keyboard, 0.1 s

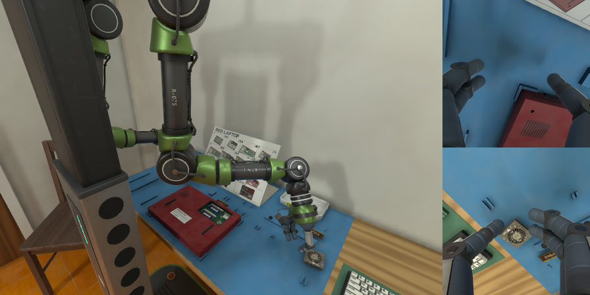R 238 545 476, 0 100 0, -31 0 95, 30, tips 0 -24 145, 12 23 146, -12 23 147. L -169 595 947, 11 99 6, 88 -7 -46, 80, tips 0 49 146, 12 -48 147, -12 -48 147. Base. Camera 652, 0 41 91, 100 0 0

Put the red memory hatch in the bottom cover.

R> x1 L> a17 f2 w17 i1 e5
